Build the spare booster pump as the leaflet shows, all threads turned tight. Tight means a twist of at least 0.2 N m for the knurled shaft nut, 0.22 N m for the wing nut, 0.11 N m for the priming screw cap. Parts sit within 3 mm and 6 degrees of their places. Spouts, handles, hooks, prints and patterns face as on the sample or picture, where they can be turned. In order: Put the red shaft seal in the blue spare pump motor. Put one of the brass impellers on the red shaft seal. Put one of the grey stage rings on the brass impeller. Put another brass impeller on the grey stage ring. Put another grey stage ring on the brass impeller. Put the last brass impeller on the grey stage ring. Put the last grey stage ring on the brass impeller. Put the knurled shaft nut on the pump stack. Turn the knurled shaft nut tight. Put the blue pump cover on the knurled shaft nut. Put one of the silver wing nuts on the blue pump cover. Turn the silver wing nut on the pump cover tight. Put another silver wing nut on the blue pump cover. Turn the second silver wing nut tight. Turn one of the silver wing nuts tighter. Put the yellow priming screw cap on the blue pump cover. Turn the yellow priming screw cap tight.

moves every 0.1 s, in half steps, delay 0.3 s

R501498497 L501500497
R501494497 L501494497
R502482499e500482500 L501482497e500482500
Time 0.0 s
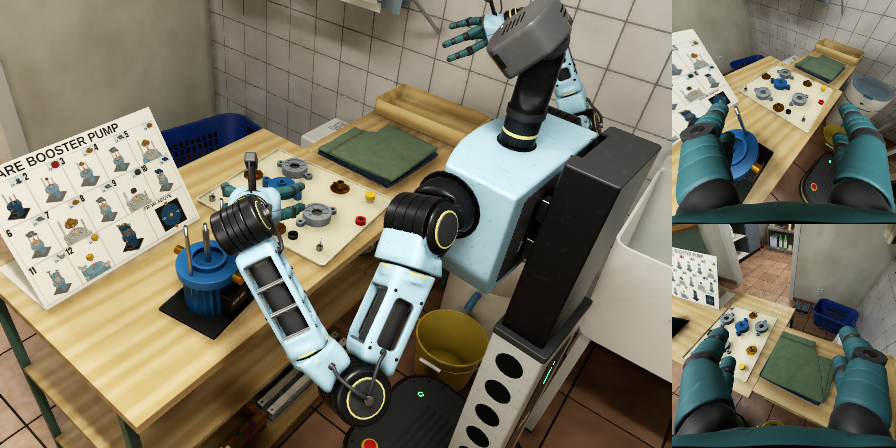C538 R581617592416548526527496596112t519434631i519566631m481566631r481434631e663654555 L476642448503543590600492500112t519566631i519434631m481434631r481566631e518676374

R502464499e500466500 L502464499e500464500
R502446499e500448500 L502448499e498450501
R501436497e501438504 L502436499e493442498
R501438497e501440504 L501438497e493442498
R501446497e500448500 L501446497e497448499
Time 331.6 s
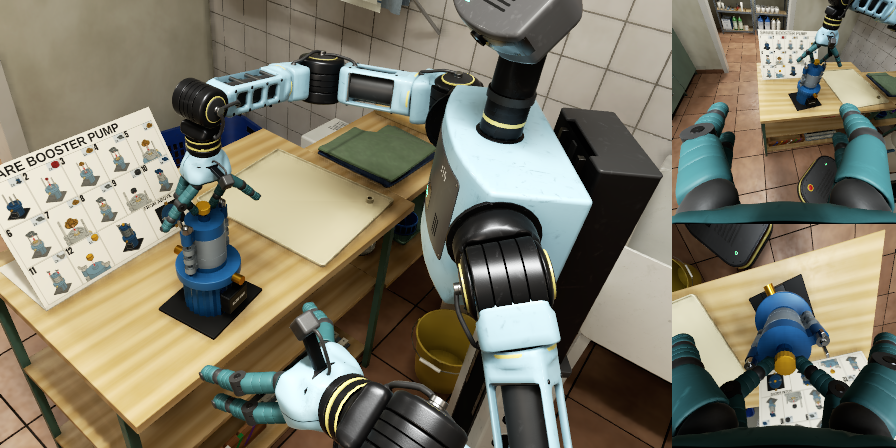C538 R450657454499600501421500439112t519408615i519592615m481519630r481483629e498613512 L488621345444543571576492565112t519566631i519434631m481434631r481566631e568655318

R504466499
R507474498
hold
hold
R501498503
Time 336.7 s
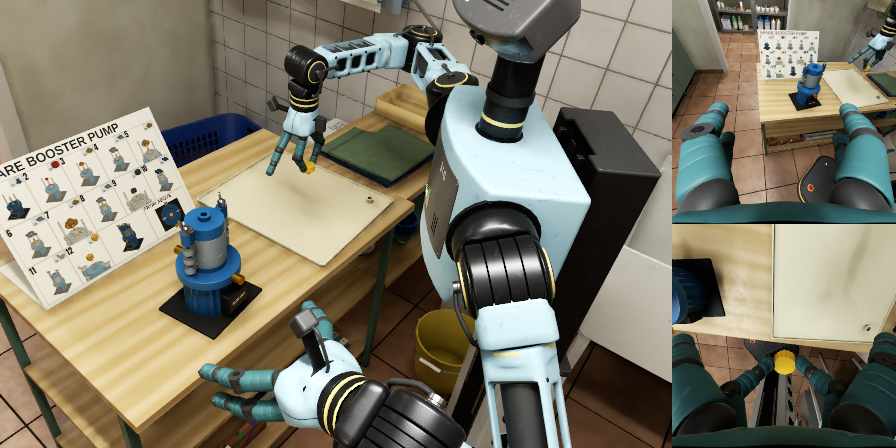C538 R493663513499600500564501577112t519408615i519592615m481519630r481483629e558608554 L488621346444543571576492565112t519566631i519434631m481434631r481566631e568655318

R570544561500606500500
R572546561500606500500
R572548561500606500500
R572548561500608500500
R572548561500608500500e566478470
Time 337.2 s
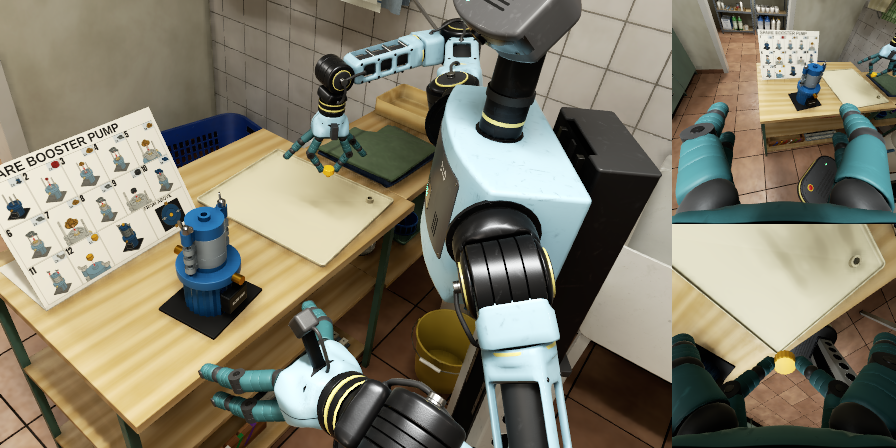C538 R508672527499600500600501504112t519408615i519592615m481519630r481483629e579602551 L488621346444543571576492565112t519566631i519434631m481434631r481566631e568655318

R572548561500608500500e559482470
R572550559500606500500e550486471
R572550559501606498500e543486475
R572550559501606498500e536490477
R570552561500606500500e528496480
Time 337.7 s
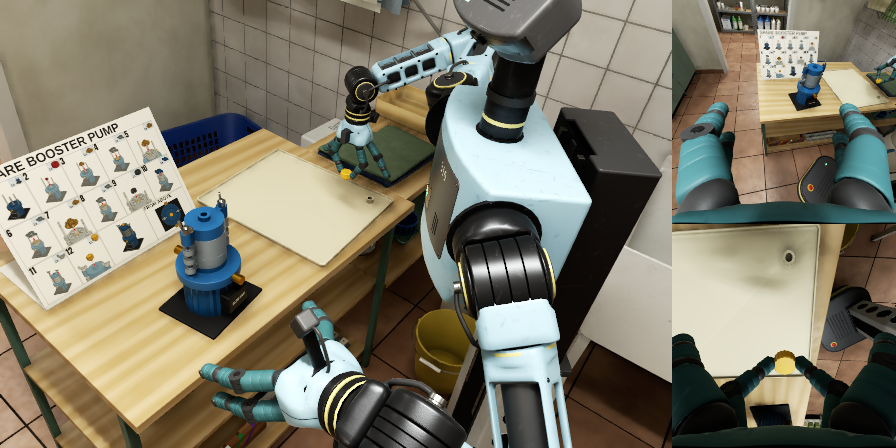C538 R524684541499600500570501428112t519408615i519592615m481519630r481483629e594597545 L488621346444543571576492565112t519566631i519434631m481434631r481566631e568655318

R571556559500604500500e525502483
R566558555500598500500e519506490
R549556541500574500500
R531550526502546501500
R513548511
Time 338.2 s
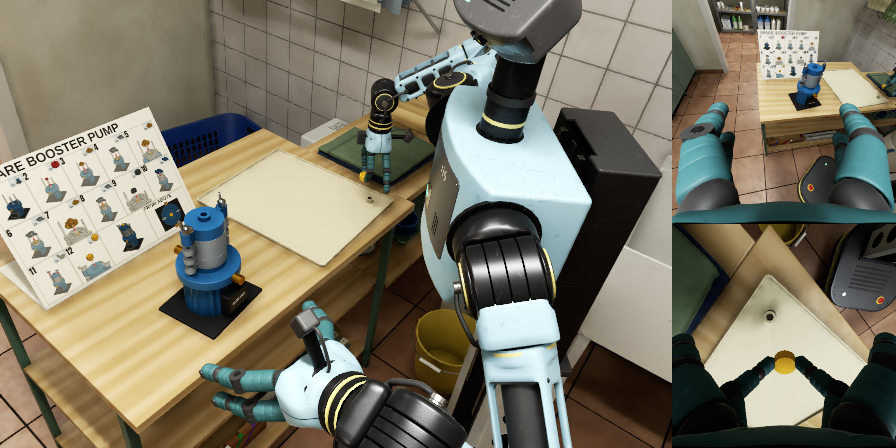C538 R540696554499600500496500400112t519408615i519592615m481519630r481483629e601596540 L488621346444543571576492565112t519566631i519434631m481434631r481566631e568655318

R505548504501508498500
R500546500
R500544500
R500534500
R500522500
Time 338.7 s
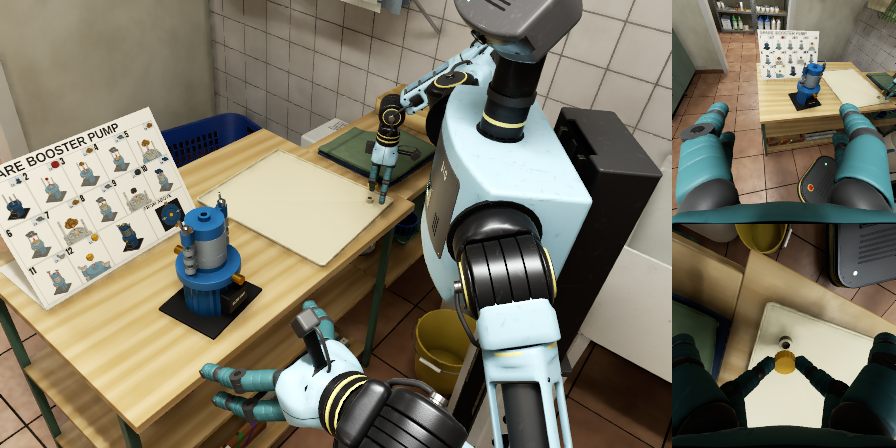C538 R544707557500600500475500403112t519408615i519592615m481519630r481483629e597599543 L488621346444543571576492565112t519566631i519434631m481434631r481566631e568655318

R500516500e494510504
R500514500
hold
hold
hold
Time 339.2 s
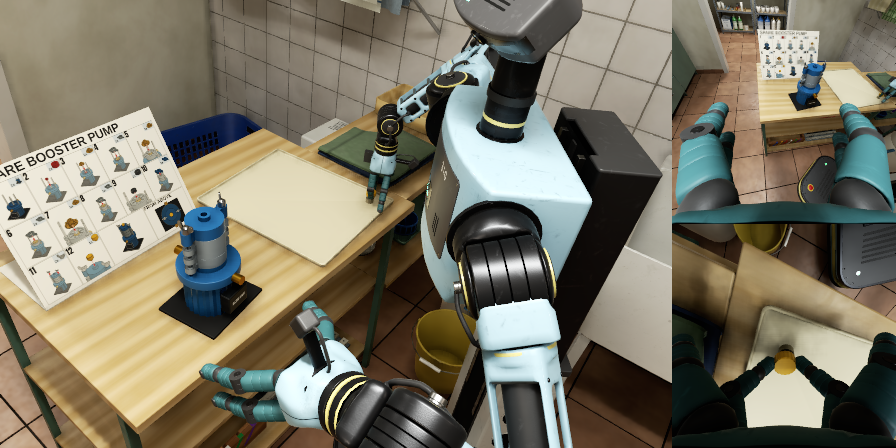C538 R543712557499600501476500403112t519408615i519592615m481519630r481483629e594601545 L488621345444543571576492565112t519566631i519434631m481434631r481566631e568655318

hold
Rr500513496
Rm500504500r500496500
Rm500510500r500492499
Rm500510499r500493498
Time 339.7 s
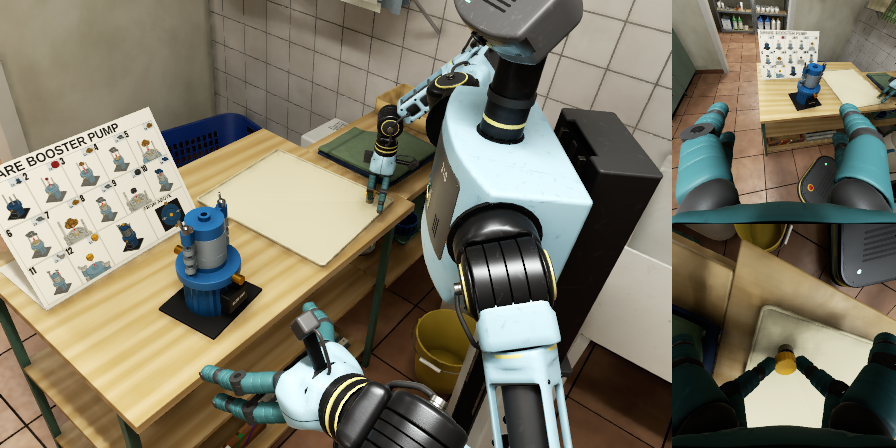C538 R543712557499600501476501403112t519408615i519592615m481520630r481484628e594602545 L488621345444543571576492565112t519566631i519434631m481434631r481566631e568655318

R500500500m500509500r500490500
Rm500502500r500493502
Rm500498501r500497503
hold
Rr500501502
